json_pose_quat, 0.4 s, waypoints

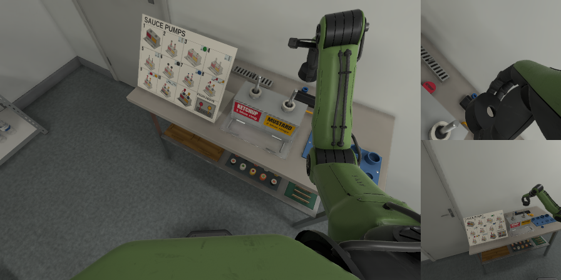R 602 -332 330, 2 -16 -99, 93 -37 7, 56, tips 16 11 124, 24 82 125, 7 83 125, -10 42 58. Base. Camera 118 -3 757, 50 -2 -87, -4 -100 0
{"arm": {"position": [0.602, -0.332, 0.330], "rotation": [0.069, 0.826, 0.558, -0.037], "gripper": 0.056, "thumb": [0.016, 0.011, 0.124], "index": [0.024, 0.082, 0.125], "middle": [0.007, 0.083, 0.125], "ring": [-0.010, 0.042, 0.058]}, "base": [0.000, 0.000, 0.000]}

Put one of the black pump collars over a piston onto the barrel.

{"arm": {"position": [0.608, -0.324, 0.328], "rotation": [0.055, 0.822, 0.565, -0.041], "gripper": 0.042, "thumb": [0.016, 0.017, 0.124], "index": [0.023, 0.079, 0.125], "middle": [0.006, 0.081, 0.125], "ring": [-0.010, 0.041, 0.059]}}
